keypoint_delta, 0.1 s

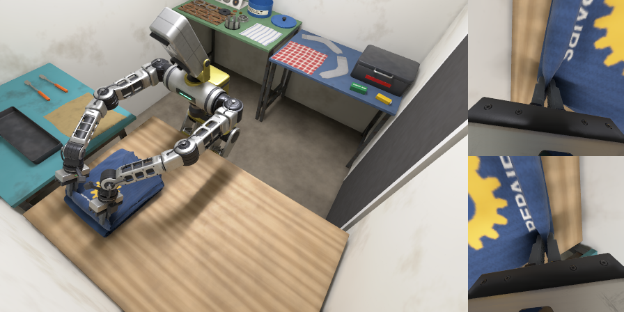R -606 989 505, -28 88 -38, -51 -47 -72, 8. L -438 988 386, -27 88 -38, 51 47 72, 8. Base. Camera 1841, 7 80 60, 100 -8 0

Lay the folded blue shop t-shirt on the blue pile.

R498499499515512519488488482 L499499499513512519486488482 B500500500
